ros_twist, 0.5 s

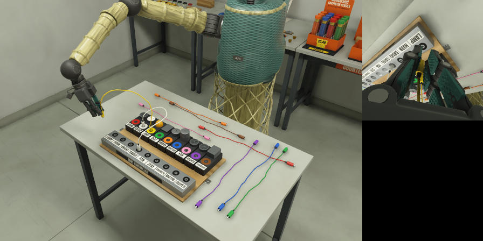R 879 -486 197, -12 30 -95, -94 -33 2, 14. Base. Camera 1792 376 1034, -72 -34 -60, -41 91 -1

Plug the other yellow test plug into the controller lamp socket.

twist: {linear: {x: -0.029, y: 0.068, z: -0.174}, angular: {x: 0.01, y: 0.00, z: 0.29}}
gripper: {position: 0.000}
cmd_vel: {linear: {x: 0.000, y: 0.000}, angular: {z: 0.000}}
